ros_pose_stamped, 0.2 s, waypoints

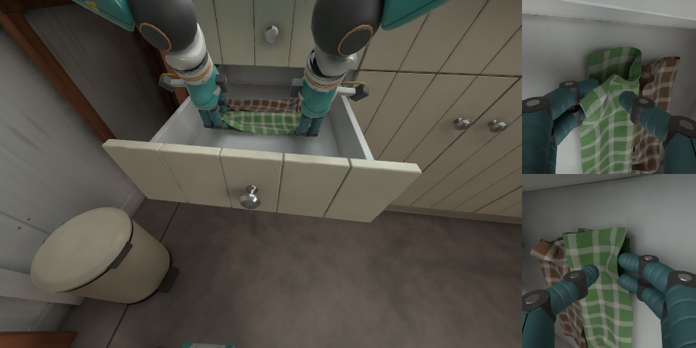R 552 -52 665, 51 0 -86, -86 -2 -51, 19, tips 0 -18 146, 12 17 147, -12 17 147. L 558 155 664, 52 -1 -86, 86 -1 52, 19, tips 0 19 145, 12 -17 147, -12 -17 147. Base. Head 7 49. Camera 172 9 895, 66 8 -75, 12 -99 0
right_pose: {position: {x: 0.5523, y: -0.0516, z: 0.6646}, orientation: {x: -0.688, y: 0.675, z: -0.189, w: 0.186}}
right_gripper: {position: 0.0185}
right_thumb: {thumb_x: 0.0000, thumb_y: -0.0185, thumb_z: 0.1458}
right_index: {index_x: 0.0115, index_y: 0.0173, index_z: 0.1467}
right_middle: {middle_x: -0.0115, middle_y: 0.0170, middle_z: 0.1467}
left_pose: {position: {x: 0.5576, y: 0.1548, z: 0.6636}, orientation: {x: 0.684, y: 0.678, z: 0.189, w: 0.191}}
left_gripper: {position: 0.0186}
left_thumb: {thumb_x: 0.0000, thumb_y: 0.0185, thumb_z: 0.1454}
left_index: {index_x: 0.0115, index_y: -0.0172, index_z: 0.1468}
left_middle: {middle_x: -0.0115, middle_y: -0.0172, middle_z: 0.1466}
base: {forward: 0.0000, left: 0.0000, turn_left: 0.000}
head: {pan: 0.119, tilt: 0.849}

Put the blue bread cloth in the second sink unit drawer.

right_pose: {position: {x: 0.5359, y: -0.0515, z: 0.6664}, orientation: {x: -0.688, y: 0.682, z: -0.176, w: 0.175}}
right_thumb: {thumb_x: 0.0000, thumb_y: -0.0182, thumb_z: 0.1457}
right_index: {index_x: 0.0115, index_y: 0.0171, index_z: 0.1468}
right_middle: {middle_x: -0.0115, middle_y: 0.0176, middle_z: 0.1464}
left_pose: {position: {x: 0.5412, y: 0.1549, z: 0.6654}, orientation: {x: 0.688, y: 0.681, z: 0.178, w: 0.178}}
left_gripper: {position: 0.0185}
left_thumb: {thumb_x: 0.0000, thumb_y: 0.0183, thumb_z: 0.1453}
left_index: {index_x: 0.0115, index_y: -0.0171, index_z: 0.1468}
left_middle: {middle_x: -0.0115, middle_y: -0.0178, middle_z: 0.1462}
base: {forward: -0.0001, left: -0.0001, turn_left: 0.000}
head: {pan: 0.119, tilt: 0.848}
